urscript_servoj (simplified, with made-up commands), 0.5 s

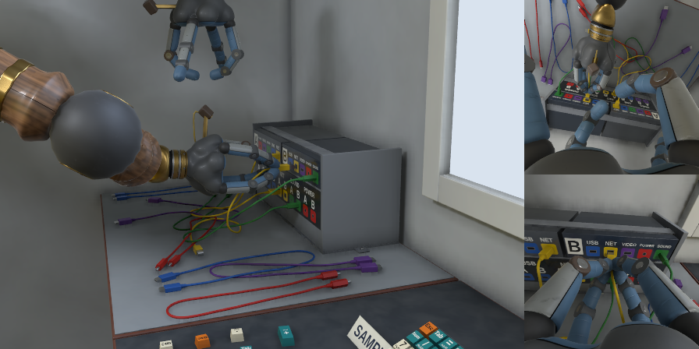R joints 24 62 -111 101 -27 -86 -126, 796 34 953, 99 -2 -12, -9 -76 -65, 1, tips 0 -9 177, 10 1 179, 1 12 178, -12 -2 179. L joints -64 107 93 99 -107 -84 -63, 676 86 1139, 0 0 -100, -87 48 0, 22, tips 0 21 163, 146 0 158, 0 -21 162, -146 0 157. Torso joints 345. Base. Camera 460 -1056 1209, 27 93 -23, 96 -29 -3
right: servoj([0.4255, 1.0852, -1.9443, 1.7687, -0.4667, -1.4980, -2.1968])
right: rq_move(254)
right: set_thumb([0.000, -0.009, 0.177])
right: set_index([0.010, 0.001, 0.179])
right: set_middle([0.001, 0.012, 0.178])
right: set_ring([-0.012, -0.002, 0.179])
left: servoj([-1.1167, 1.8655, 1.6219, 1.7262, -1.8635, -1.4709, -1.0933])
left: rq_move(226)
left: set_thumb([0.000, 0.021, 0.163])
left: set_index([0.146, 0.000, 0.158])
left: set_middle([0.000, -0.021, 0.162])
left: set_ring([-0.146, 0.000, 0.157])
set_torso([0.345])
set_base([0.000, 0.000, 0.0000])

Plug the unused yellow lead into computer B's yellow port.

right: servoj([0.4186, 1.0915, -1.9324, 1.7415, -0.4550, -1.4720, -2.1928])
right: rq_move(255)
right: set_thumb([0.000, -0.003, 0.174])
right: set_index([-0.002, 0.000, 0.172])
right: set_middle([0.000, 0.002, 0.172])
right: set_ring([0.000, 0.000, 0.172])
left: servoj([-1.1158, 1.8652, 1.6223, 1.7250, -1.8635, -1.4712, -1.0931])
left: set_ring([-0.147, 0.000, 0.157])
set_base([0.000, 0.000, -0.0004])
